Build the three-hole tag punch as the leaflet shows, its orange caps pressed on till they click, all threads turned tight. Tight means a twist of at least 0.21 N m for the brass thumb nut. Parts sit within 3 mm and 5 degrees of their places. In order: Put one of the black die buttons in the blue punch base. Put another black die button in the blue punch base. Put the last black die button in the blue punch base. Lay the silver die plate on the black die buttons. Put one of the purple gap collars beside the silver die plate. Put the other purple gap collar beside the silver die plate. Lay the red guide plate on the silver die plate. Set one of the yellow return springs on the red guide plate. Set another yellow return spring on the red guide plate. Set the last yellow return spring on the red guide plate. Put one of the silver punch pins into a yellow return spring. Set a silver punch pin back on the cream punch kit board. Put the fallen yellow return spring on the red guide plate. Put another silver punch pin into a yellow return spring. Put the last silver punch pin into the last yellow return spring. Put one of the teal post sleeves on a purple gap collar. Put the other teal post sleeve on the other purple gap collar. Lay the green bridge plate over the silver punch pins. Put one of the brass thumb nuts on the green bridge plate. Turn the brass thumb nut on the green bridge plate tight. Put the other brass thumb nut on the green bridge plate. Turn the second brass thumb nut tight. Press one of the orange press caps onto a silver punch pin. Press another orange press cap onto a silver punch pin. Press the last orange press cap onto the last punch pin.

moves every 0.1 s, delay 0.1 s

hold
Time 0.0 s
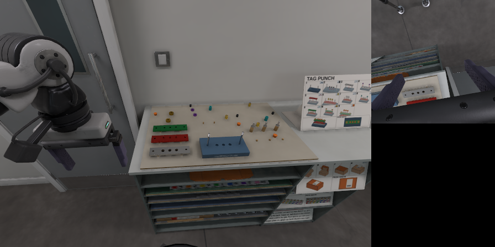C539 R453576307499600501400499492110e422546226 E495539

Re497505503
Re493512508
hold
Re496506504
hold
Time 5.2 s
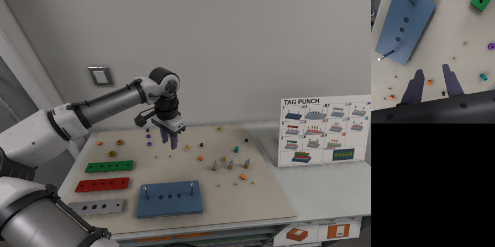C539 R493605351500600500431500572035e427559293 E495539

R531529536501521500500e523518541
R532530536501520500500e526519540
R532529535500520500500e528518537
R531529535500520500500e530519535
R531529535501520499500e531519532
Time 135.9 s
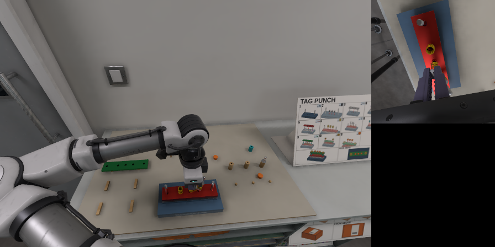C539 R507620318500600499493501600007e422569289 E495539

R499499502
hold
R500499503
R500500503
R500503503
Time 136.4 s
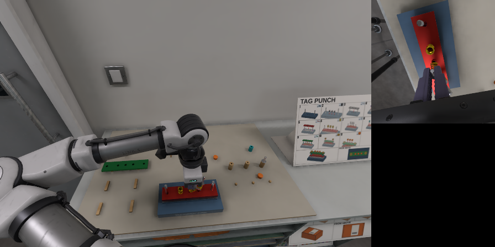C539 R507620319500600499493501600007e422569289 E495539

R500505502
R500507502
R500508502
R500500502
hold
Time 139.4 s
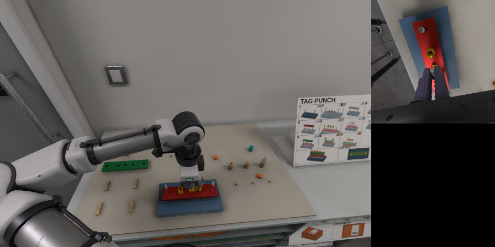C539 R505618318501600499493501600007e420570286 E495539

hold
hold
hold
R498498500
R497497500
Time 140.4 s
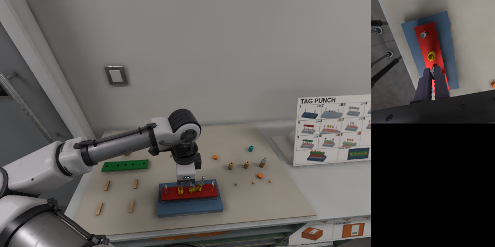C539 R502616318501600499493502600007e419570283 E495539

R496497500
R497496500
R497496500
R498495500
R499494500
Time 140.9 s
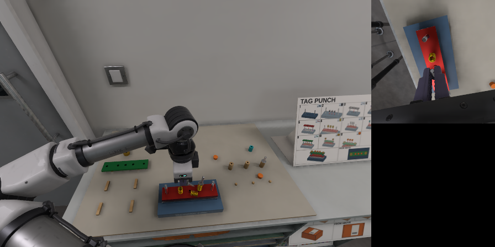C539 R501614318501600499493501600007e419569282 E495539

hold
hold
hold
hold
hold
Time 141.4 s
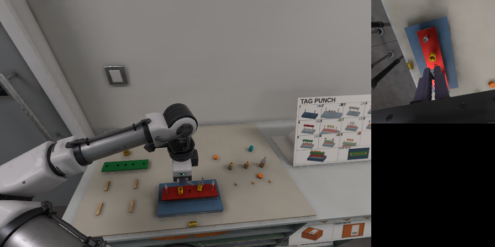C539 R500613318501600498493502600007e419569282 E495539

hold
hold
hold
hold
hold
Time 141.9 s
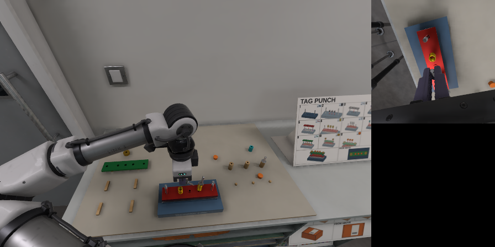C539 R500613318501600499493502600007e419569282 E495539

hold
hold
hold
hold
hold
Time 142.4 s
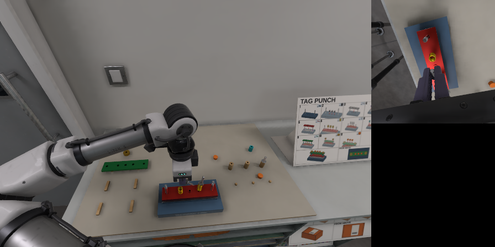C539 R500613318501600499493502600007e419569282 E495539

hold
hold
hold
hold
hold
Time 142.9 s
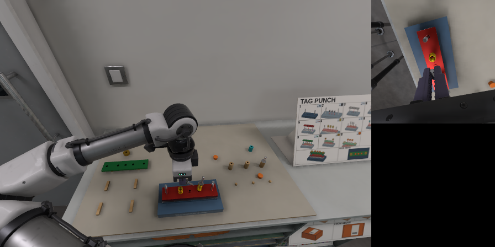C539 R500613318501600499493502600007e419569282 E495539

hold
hold
hold
hold
hold
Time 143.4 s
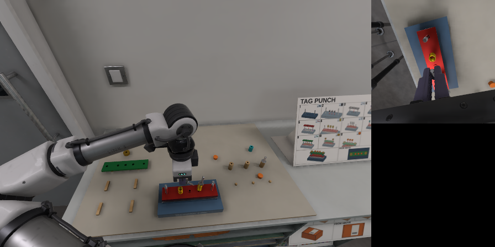C539 R500613318501600499493502600007e419569282 E495539

hold
E500512
E500538
E500570
E500594
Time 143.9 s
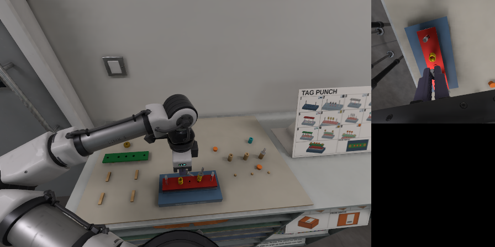C546 R501611319501600499493502600007e419566283 E495546

E500599
E500583
hold
hold
hold
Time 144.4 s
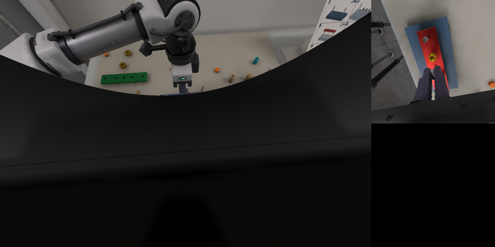C568 R501604324501600499493502600007e419560288 E495568

hold
hold
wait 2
R502495501500501501500
R505489502500503502500e506486508
R511483505500508505500
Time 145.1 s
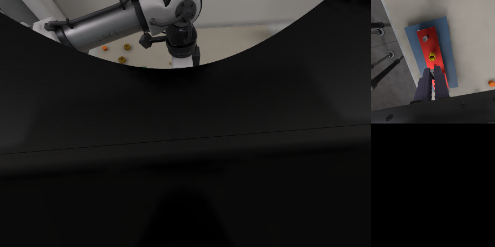C569 R502602325499600499495501600007e420557290 E495569

R519481509500514509500
R528482515501520514500
R535486518503524517500
R540494520505527517500e559468552
R542502522507528517500e562474546
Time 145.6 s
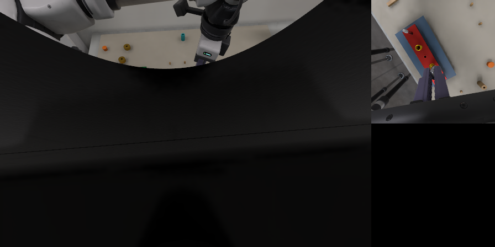C569 R517594332475597507532501595007e442541314 E495569

R543509523509529517500e564481540
R543514524511529516500e563488534
R545516524512529514500e561491527
R545517524513529513500e558494522
R542519522514527511500e551499517
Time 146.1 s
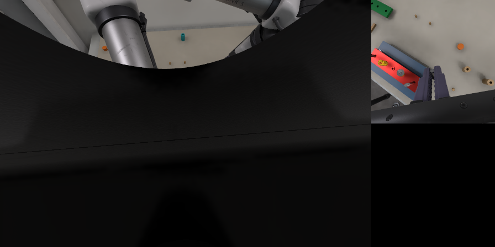C569 R541601345461582542575501566007e476534331 E495569

R538519520513523508500e542502512
R528518514510517505500
R518516509507512503500
R509512504
R503508501
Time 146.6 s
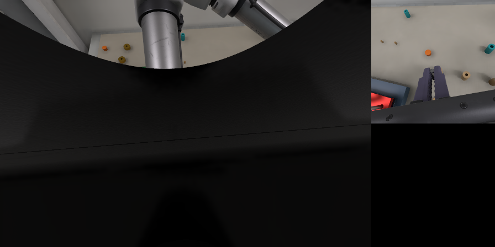C569 R554609351468569565590501543007e491536335 E495569

hold
R499502500
hold
hold
R499500504
R497501508
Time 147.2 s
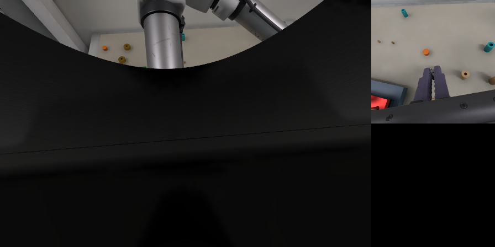C569 R554610352469570565590500543007e491537336 E495569

R495502512
R494503513
R496503510500501500500
R498504505
hold
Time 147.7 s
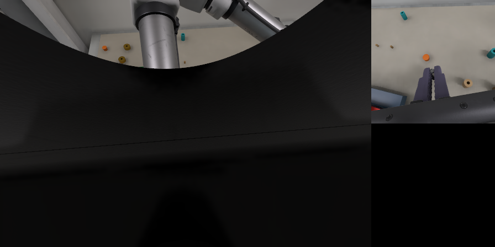C569 R552611357469570565590501543007e488538336 E495569

hold
hold
hold
R501500501
hold
R500502500
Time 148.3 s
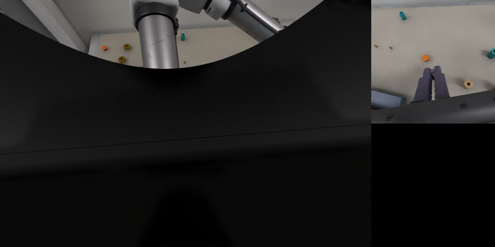C569 R552612357469570565590501543007e488538336 E495569

R500503500
R500504500
R500503500
R500503500
R500503500
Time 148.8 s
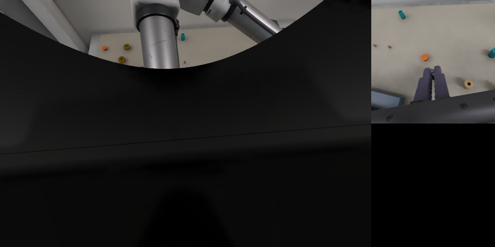C569 R552613358469570565590501543007e488539336 E495569

R500503500
R500503500
R500504500
R500504500
R500504500e502499500
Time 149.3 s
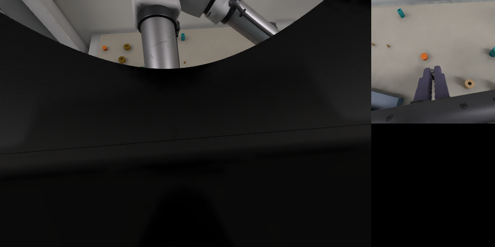C569 R552615358469570565590501543007e489541337 E495569

R500505499
R500505499
R500505499
R500505499
R500505499
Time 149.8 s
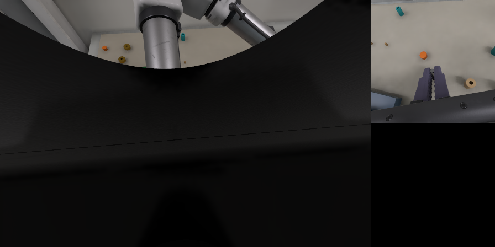C569 R552618358469569565590500543007e489541337 E495569

R500499500
hold
hold
hold
hold
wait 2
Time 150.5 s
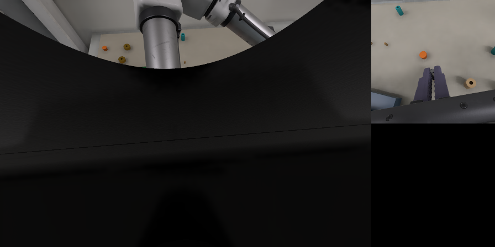C569 R552618358469570565590500543007e489541337 E495569

R500501499
R500503500
R500505500
R500505500
R500504499
R500505499
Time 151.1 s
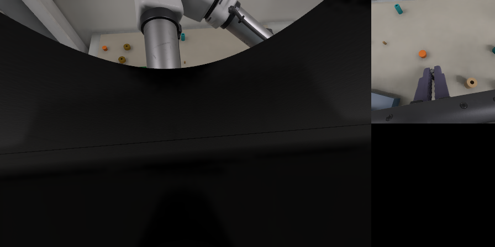C569 R552620358469569565590500543007e490543338 E495569

R500505499
R500505500
hold
hold
hold
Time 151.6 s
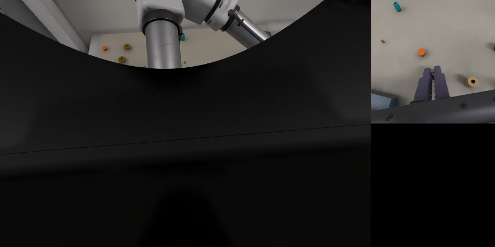C569 R552622358469569565590500543007e490544338 E495569

R500500499500500500523
hold
hold
hold
hold
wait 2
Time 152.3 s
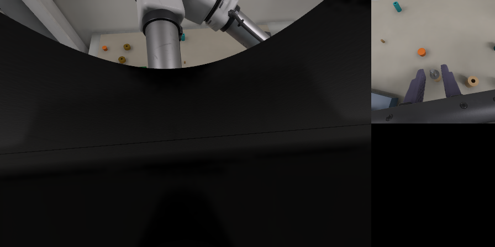C569 R552622357469569565590500543030e490544338 E495569

hold
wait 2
R500495500
R501489500500500500506
R505482495498502499500
R511479489496506498500
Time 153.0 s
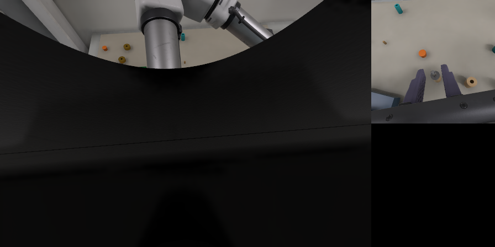C569 R553617357470570564591500542035e489542337 E495569

R519480480492511497500
R527484472489514496500e495504501
R533490464486517496500e498517507
R536495460484520496500
R537496458483521497500
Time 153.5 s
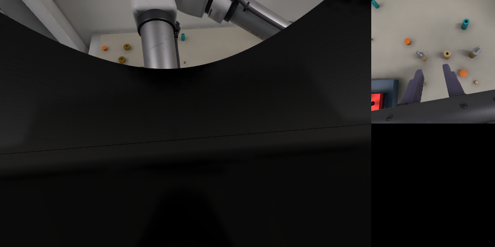C569 R567610340491584553599501515036e488545338 E495569

R537495457483521499500
R537495457483521500500
R536496457483520501500e527513506
R535496457483520502500e532511504
R534495456483521504500e536504501
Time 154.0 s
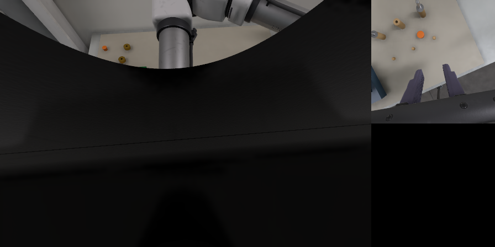C569 R586607317505597525597501477036e501551341 E495569

R533494456483521505500e539503499
R533494457484520506500e544506497
R532494457485520507500
R531495458486520508500
R528497462487519509500
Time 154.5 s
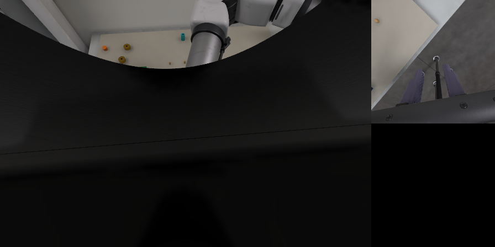C569 R603604294497600496582500442036e526555339 E495569

R523500467489516508500e543510487
R516504477493511506500
R510506486496507503500
R505507493498504501500
R502506498
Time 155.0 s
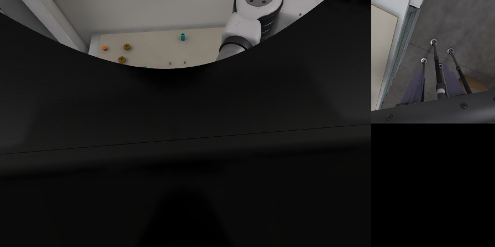C569 R611606283485598486569500427036e541560334 E495569

hold
R500501500
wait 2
E501498
E504481
E509453
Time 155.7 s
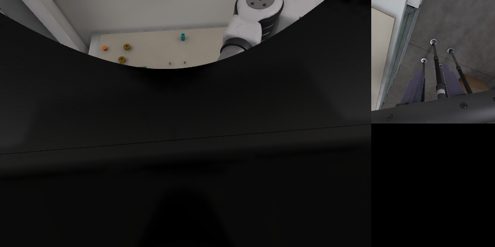C568 R612607282485598486569500427036e541560334 E495568

E514423
E516407
E515414
E510441
hold
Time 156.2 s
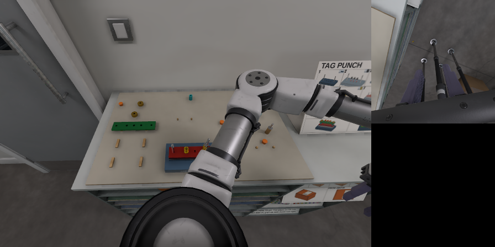C546 R614613270484598487563500423036e548567326 E499546

hold
hold
hold
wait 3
B497497500
B492492500
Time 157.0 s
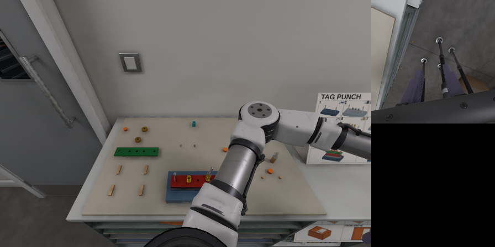C542 R615615268484598487562500422036e549568324 E500542

B486486500
B480480500
B475475500
B470470500
B466466501
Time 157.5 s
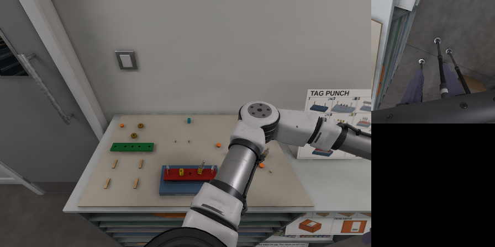C542 R615615268484598487562500422036e551568323 E500542

B463462501
B461460500
B459458500
B458458500
B458458501
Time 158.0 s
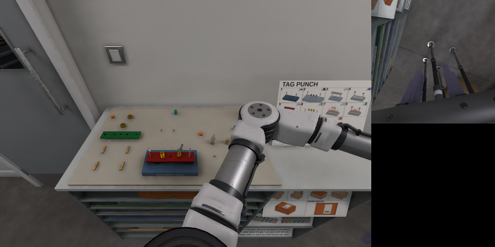C542 R615615268484598487562500422036e551568322 E500542

B459459500
B461461500
B463463500
B467467501
B472471501
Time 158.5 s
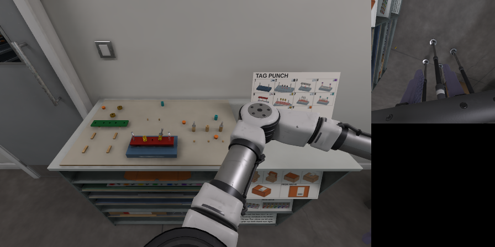C542 R615615268484598487562500422036e550568323 E500542

B477477500
B482482500
B487488500
B493493500
hold
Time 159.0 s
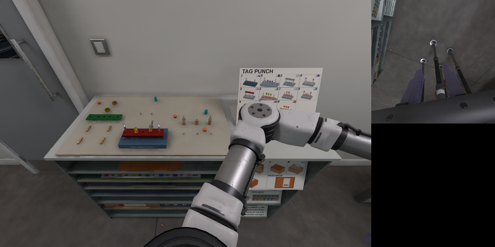C542 R615615268484598487562500422036e549568325 E500542

hold
hold
hold
hold
hold
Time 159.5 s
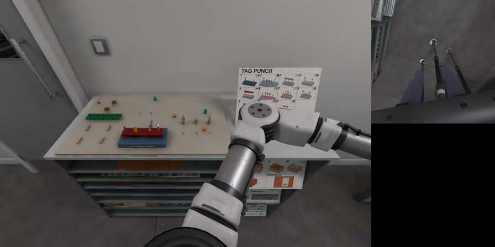C542 R615615268484598487562500422036e549568325 E500542

hold
R500501500
R500503500e500503500
R500507500e500507500
R500510500e500510500
R500513500e500513500
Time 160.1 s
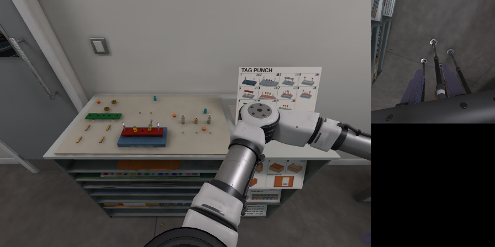C542 R615615268484598487562500422036e549569325 E500542

R500516500e500517500
R500520500e500520500
R500522500e500522500
R500525500e500523500
R500526500e500525500
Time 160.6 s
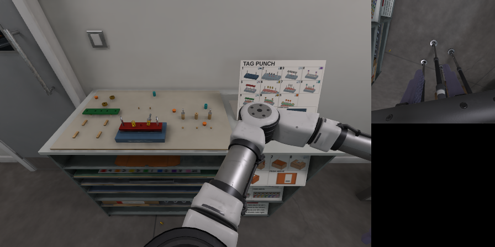C542 R615615268484598487562500422036e549570325 E500542

R500526500e500525500
R500524500e500524500
R500524500e500523500
R500522500e500523500
R500522500e500523500
